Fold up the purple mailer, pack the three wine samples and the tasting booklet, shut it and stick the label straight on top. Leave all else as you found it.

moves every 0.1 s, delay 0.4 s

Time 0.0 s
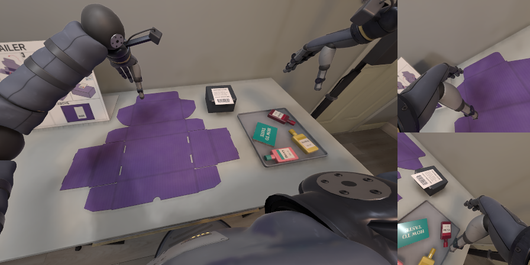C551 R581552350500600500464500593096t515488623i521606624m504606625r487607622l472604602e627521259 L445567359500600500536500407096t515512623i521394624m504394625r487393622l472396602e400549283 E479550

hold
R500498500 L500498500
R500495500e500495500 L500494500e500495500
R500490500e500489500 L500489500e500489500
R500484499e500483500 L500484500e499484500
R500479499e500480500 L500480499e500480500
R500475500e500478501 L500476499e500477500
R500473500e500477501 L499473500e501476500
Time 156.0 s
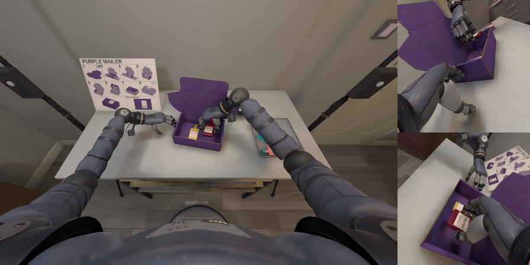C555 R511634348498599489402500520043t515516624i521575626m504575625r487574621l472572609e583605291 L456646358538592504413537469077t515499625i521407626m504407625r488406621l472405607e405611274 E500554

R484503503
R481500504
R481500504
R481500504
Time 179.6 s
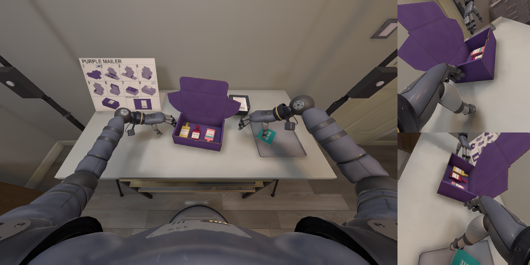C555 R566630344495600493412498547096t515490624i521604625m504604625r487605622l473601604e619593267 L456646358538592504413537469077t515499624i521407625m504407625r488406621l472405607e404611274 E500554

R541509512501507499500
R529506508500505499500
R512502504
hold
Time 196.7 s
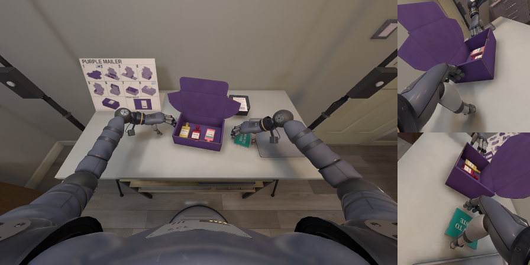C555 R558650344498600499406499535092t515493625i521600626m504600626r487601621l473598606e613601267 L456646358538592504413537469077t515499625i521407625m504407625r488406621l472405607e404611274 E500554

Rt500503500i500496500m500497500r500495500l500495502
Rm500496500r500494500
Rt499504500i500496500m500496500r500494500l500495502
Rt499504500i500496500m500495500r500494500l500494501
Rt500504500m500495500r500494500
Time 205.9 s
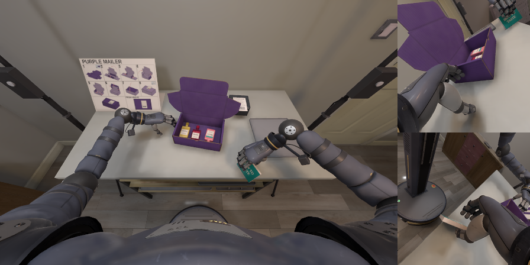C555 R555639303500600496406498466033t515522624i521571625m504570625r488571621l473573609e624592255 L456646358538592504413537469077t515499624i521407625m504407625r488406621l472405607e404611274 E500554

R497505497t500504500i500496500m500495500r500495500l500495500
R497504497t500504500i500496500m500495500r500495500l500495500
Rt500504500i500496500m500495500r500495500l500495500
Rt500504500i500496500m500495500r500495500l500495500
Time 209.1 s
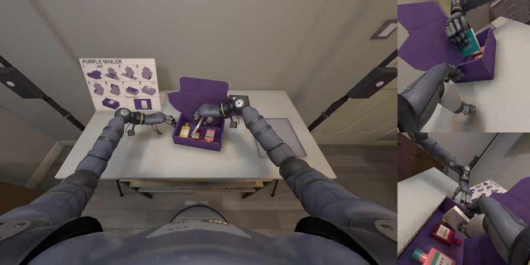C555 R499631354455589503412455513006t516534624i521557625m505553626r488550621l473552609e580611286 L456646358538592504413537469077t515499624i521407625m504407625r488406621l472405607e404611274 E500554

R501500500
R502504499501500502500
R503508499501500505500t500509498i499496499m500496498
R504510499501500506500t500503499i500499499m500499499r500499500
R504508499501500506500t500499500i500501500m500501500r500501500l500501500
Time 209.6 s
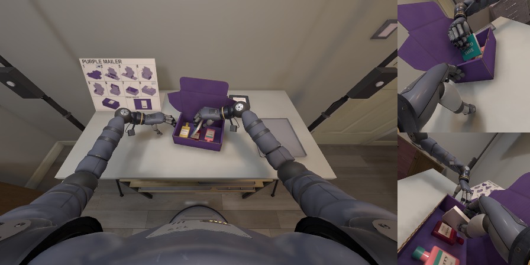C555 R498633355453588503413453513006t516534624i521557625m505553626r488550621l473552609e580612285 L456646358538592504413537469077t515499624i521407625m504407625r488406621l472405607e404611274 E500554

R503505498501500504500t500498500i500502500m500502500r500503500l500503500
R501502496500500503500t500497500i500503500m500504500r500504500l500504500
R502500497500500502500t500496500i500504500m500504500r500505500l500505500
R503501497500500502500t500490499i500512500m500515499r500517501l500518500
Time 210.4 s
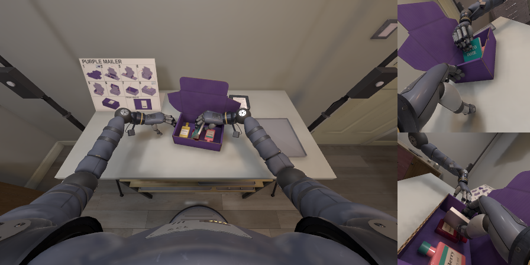C555 R500637353444582505418443512013t516531625i521561625m504557626r488554621l473556609e579616280 L456646358538592504413537469077t515499624i521407625m504407625r488406621l472405607e404611274 E500554

R505506499500501496500
R504507499499501495500
R504507499499501494500
R505506499499501494500
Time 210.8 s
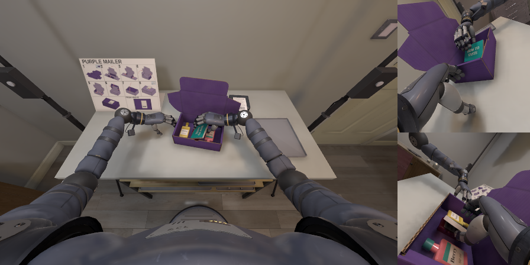C555 R502638353443582505419443513048t515515624i521579625m504577625r487577622l472579610e580616279 L456646358538592504413537469077t515499625i521407625m504407625r488406621l472405607e404611274 E500554

R507504499499502493500
R508502498499502492500
R508501498498501492500
R508500499498501493500
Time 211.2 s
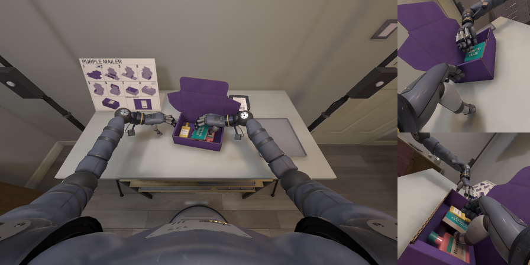C555 R504641352449586505415449514052t515513624i521580625m504580625r487581622l473583609e582616278 L456646358538592504413537469077t515499624i521407625m504407625r488406621l472405607e404611274 E500554

R505500499
R501500499500500498500
hold
R500500500500500500500
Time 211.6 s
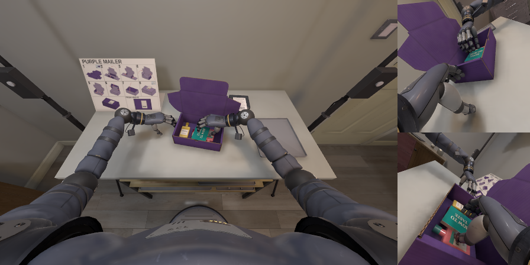C555 R508643352459591504411459517052t515513624i521580625m504580625r487581622l473583609e585614279 L456646358538592504413537469077t515499624i521407625m504407625r488406621l472405607e404611274 E500554

R500497499 L500499500499499500500t500497500i500506500m500504500r500505500l500504501
R499482497499500497500 L499493500496493499500t500489500i500514500m500512500r500513500l500511502
R498466494497500493500t500505500i500496500m500496500r500496500l500495500 L497486500493487498500t500489500i500514500m500512500r500513500
R498462491495501490500t500513500i500488500m500488500r500488500l500488500 L495482500491483498500t500489500i500513500m500512500r500513500l500514501
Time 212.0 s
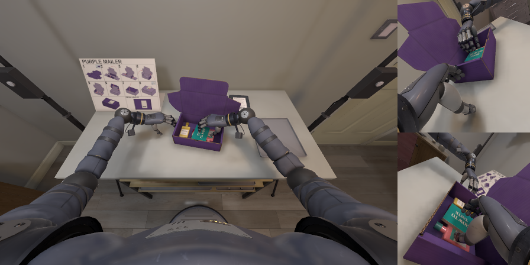C555 R509643351463593504409463518052t515513624i521580625m504580625r487581622l473583609e587613279 L456646358538592504413537469077t515499625i521407625m504407625r488406621l472405607e404611274 E500554

R499470488493503488500r500488500l500493500 L496482500491483497500t500490500i500512500m500512500r500512500l500513500
R505479490493508491500t500505500i500498500m500499500r500495500l500496500 L496483500491483497500t500490500i500510500m500512500r500512500l500512500
R512487493493513496500i500498500m500498500r500497500l500497500 L497483500490483498500t500490500i500504500m500505500r500505500l500504500
R517491494492516500500t500501500i500498500e518496490 L497483500490483498500t500495500i500503500m500505500r500504500l500503500
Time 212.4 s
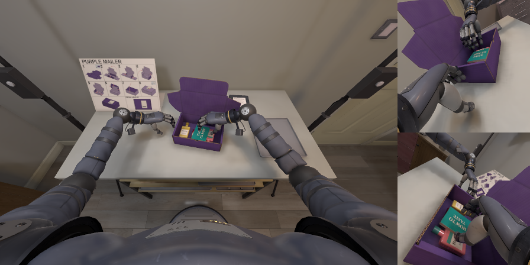C555 R509636350467594502407467519051t515514624i521580625m504579625r487580622l473582609e588611281 L456644358539592503417536459058t515491625i521419625m504417625r488417621l473415609e402611272 E500554

R519493495493518501500t501510498i499492499m500494499e519497488 L496483500491483498500t501496499i500503500m500502500l500501500
R519493495493518500500t500501500i500499500m500499500e517499486 L496483500491483497500t500498500i500501500
R518493495493518500500t501507499i500496499m500497499 L496483500491483497500t501494499i500502500m500501500
R518493496493518501500t499497501i500502500m500501500 L496483501490483497500t501487497i500505499m500503499
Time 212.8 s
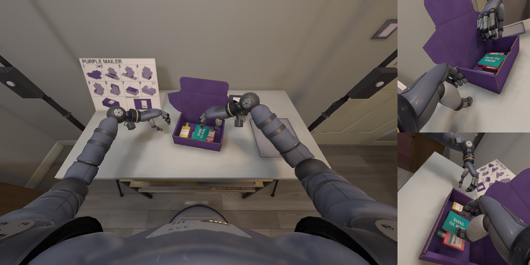C555 R512626346479598495407482532033t515523624i521571625m504572625r487570622l473573609e593606284 L454636358542591500432531434034t515479625i521431625m504430625r488430621l473428609e399611268 E500554

R518494496493518501500 L496483502490483497500t500498500i500501500m500501500
R519493496493519501500i500502501 L498480505491483497500t499503501i500498500
R519493496493518500500 L500478510492484495500t499507502m500499501
R519493496493518500500t500499500 L502475516493484493500
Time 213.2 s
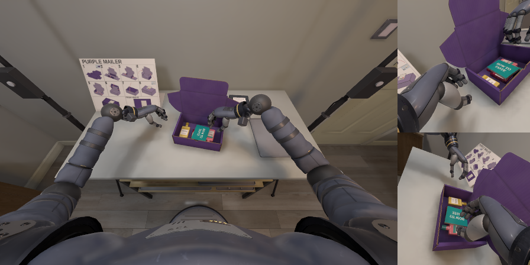C555 R519623344477597491419486557024t515528624i521566625m504568625r487568622l473571609e600605279 L452629358545589499452523415027t515475624i521433625m504432625r488432621l473429609e395610265 E500554

R518494497493518501500 L503474521494483492500
R517493499494518502500 L505472524495483492500
R517492502496518503500 L506471525495483492500
R515491505498518505500 L506471525495484492500
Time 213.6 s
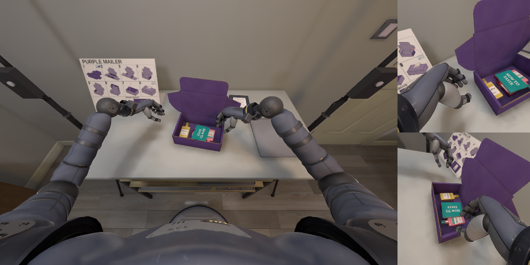C555 R527620342473595488438492578027t515526624i521568625m504568625r487568622l473571609e605604274 L452620361550586499476513404025t515473624i521433625m504433625r488432621l473429609e394608267 E500554

R513490508499518506500 L506474524496485492500
R512489510500518506500 L505482518497488494500
R511488511500518507500 L504491511498493496500
R510489511500518507500 L504498505499497498500
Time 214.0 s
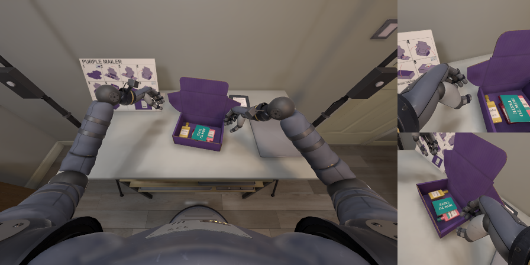C555 R535617341467594489462498592027t515526624i521568626m504568625r487568622l473571609e609604269 L454608371560580506502506400027t515474625i521432625m504432626r488432621l473429609e400607276 E500554

R510489512501518507500 L504502501
R511489512501518507500 L503504500
R511489511501517507500 L503504500
R510489511501517507500 L504504501
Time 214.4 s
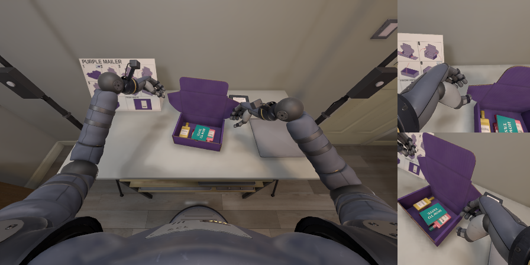C555 R540612346456590498488496599027t515526624i521568626m504568625r487568622l473571609e610605266 L456600379566574513519500402027t515474625i521432625m504432626r488432621l473429609e405605283 E500554

R510489511501518507500 L504505501
R510489511501518507500 L504505500
R510489511501518507500 L503504500
R509490511501517507500 L504504500
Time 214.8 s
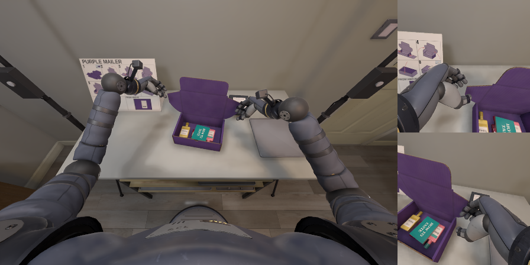C555 R544607351448584512515495599027t515526624i521568626m504568625r487568622l473571609e608607265 L458601379566574513520500402027t515474625i521432625m504432626r488432621l473429609e406606283 E500554

R507493510500516506500 L504504501
R502500509500511504500 L504504501
R496506508 L503504501
R492510506500501500500 L503504500
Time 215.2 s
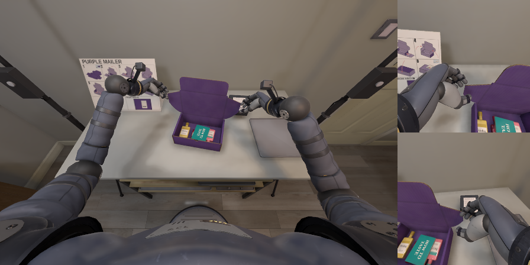C555 R548602357444578528541497591027t515526624i521568626m504568625r487568622l473571609e604611265 L459603380566574513520500402027t515474625i521432625m504432626r488432621l473429609e407607283 E500554

R491511506 L504504500
R491512506 L504504500
R492511505 L504504501
R495507503
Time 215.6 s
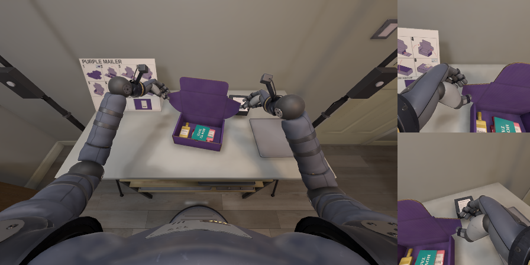C555 R549601361444574537555500583027t515526624i521568626m504568625r487568622l473571609e599613267 L461605380566574513520500402027t515474625i521432625m504432626r488432621l473429609e408608283 E500554

R498502501
hold
Rt500504500i500495500m500497500r500495500l500496500 Lt500494500i500503501m500505500r500503500l500504500
Ri500494500m500496500l500495500 Lm500506500r500504500l500505500
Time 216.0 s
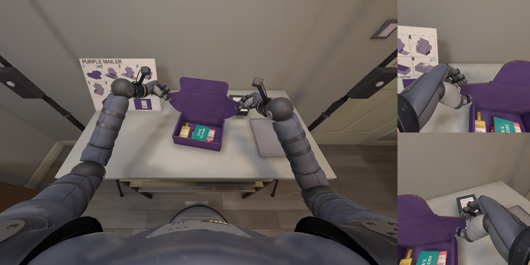C555 R546606364445575537556500583027t515526624i521568626m504568625r487568622l473571609e595615268 L462607380566574513520500402027t515474625i521432625m504432626r488432621l473429609e409608283 E500554

Rt500504500i500494499m500496500r500495500l500495500 Lt500494500i500504500m500506500r500504500l500505500
Rt500504500i500494499m500496500r500495500l500495500 Lt500495500i500507500m500506500r500504500l500505500
Ri500495500m500496500r500495500l500496500 Lt500495500m500506500r500504500l500505500
Rt500503500m500496500r500494500l500496500 Lt500495500i500506500m500507499r500504500l500505500
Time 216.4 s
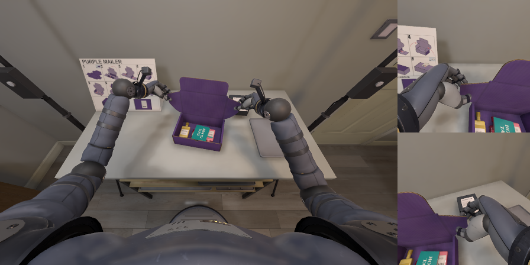C555 R545607364445575537556500583024t515527624i521565626m504567625r487566622l473569609e595616268 L463607380566574513520500402023t515472625i521433626m504434626r488433621l472431609e409608283 E500554

Rt500504500i500496500m500496500r500494500l500496500 Lt500495500i500507500m500507499r500504500l500505500
Rt500504500i500495500m500495500r500494500l500496500 Lt500495499i500507499m500507499r500504500l500505500
Rt500504500i500495500m500495500r500494500l500496500 Lt500500499i500507499m500501499r500504500l500505500
Rt500504500i500495500m500495500l500496500 Lt501491497i500504498m501503498r500510500l500507500
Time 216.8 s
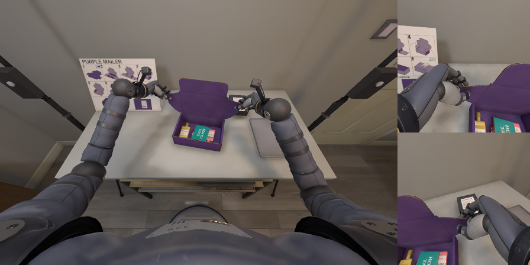C555 R545607364445575537556500583013t515532624i521558625m504562625r487560622l473563609e595616268 L463607380566574513520500402009t515465625i521440626m504441626r488438621l472438609e409608283 E500554

Rt500504500m500495500l500496500 Lt502483494i500506497m501505497
Rt500503499i500498499m500499499r500497500l500494500 Lt503477491i499508496m501507497
Rt501511496i499494497m500498498 Lr501504498
Rt502518493i499491496m500496497 Lr501505497
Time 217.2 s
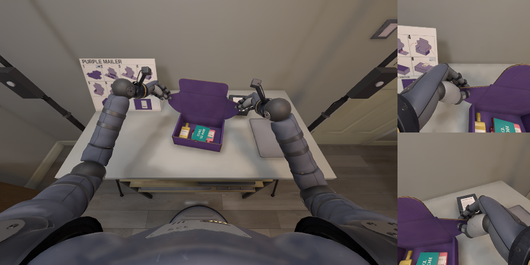C555 R545607364445575537556500583004t515536624i521553626m504557625r487552622l473558609e595616268 L463607380566574513520500402003t515464625i521448625m503444626r488443621l472444609e409608283 E500554

Rt502517493 Lr501506497
Rt501513495i499492497r501499499 Lt502481492r501505498
Rt501514494i499491496r501498499
Rt501516493i499490495m500495497
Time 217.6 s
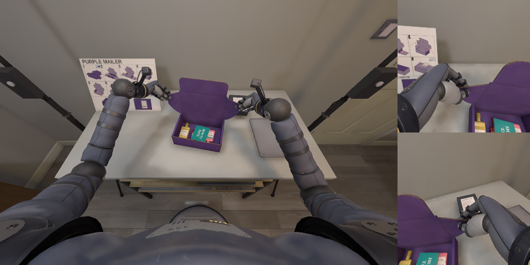C555 R545607364445575537556500583001t515538624i521551625m504556625r487550622l473552609e595615268 L463607380566574513519500402000t515461624i520449624m504445626r487447623l472448609e409608283 E500554

hold
Rt501517494i499489496m500494498r500497499l500499500
Rt501518493
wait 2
R496502491500506500500 L500501490500494500500t502482493r501505497
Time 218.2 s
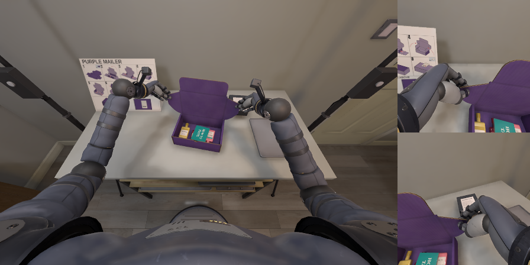C555 R545607364445575537556500583000t515539623i521551625m504556625r487550622l473551609e595615268 L463607380566574513519500402000t515461624i520449624m504445626r488447622l472449609e409608283 E500554

R493503483500511500500t502516494i499490496r501497499 L500502481500489500500t502484494i500507497
R489503479500512501500t501515495i499491496 L501502477500488500500t502485494m500505497
R488503482500512501500t501514495m500495498 L504503479499488500500t502486495i500506497
R486504486499513501500t501513496 L509503482499487499500i500505498m500505498r500505497
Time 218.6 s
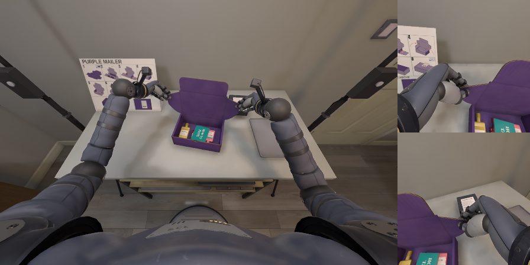C555 R545607364445575538556500583000t515539623i521551625m504555625r487549622l473550609e595615268 L463607380566574514520500402000t515461624i520449624m504445626r488447622l472449609e409608283 E500554

R484504490499513501500 L512503485499487499500t502487496
R482503493500512500500t501512496m501496498 L514502487499488500500t501488496i499507497r500503499
R481503495500512500500 L515502488500488500500m500503499r500499501
R481503496500512500500e473504510 L516501489500488500500t501489496i499508497m500502499
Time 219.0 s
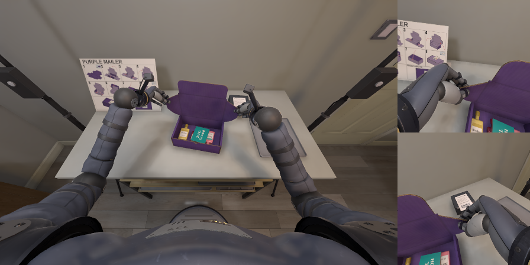C555 R542607357453574548571499571000t515540624i520552625m504555625r487549622l473550609e589620265 L462607372561575526538501408000t515460624i521448624m504445625r488447622l472449609e410614276 E500554

R480502498499512500500t500511496i500491497m500498499r500501500e473502511 L517501491499488500500t500489496i500508497r500499501
R481502500499512500500e471500512 L519501493499488500500m499500500
R481502502500512500500e471500511 L519501495500489500500t498490496m500501499
R482503501500511500500t498510496e473500509 L518502494500490500500e520504503
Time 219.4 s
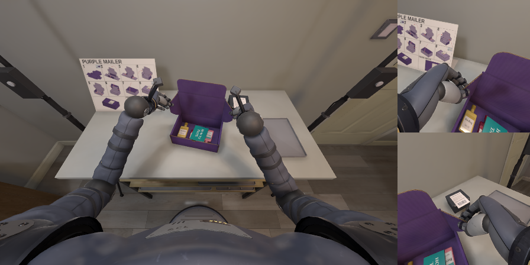C555 R536607354463574556583500556000t516540624i520553626m504554624r488547621l473550609e578623267 L467608367556574538555501417000t516460624i520445625m504447625r488450621l472449609e416619273 E500554

R483504499500509500500e477500506 L516504492499492500500e512502502
R486510492500506500500e487503496 L510509486499496499500t496491497m500501500r500501500e502504493
R489516484t495512496e495506487 L505516481499501499500
R491520480499501501500e500508481 L501520479499503500500
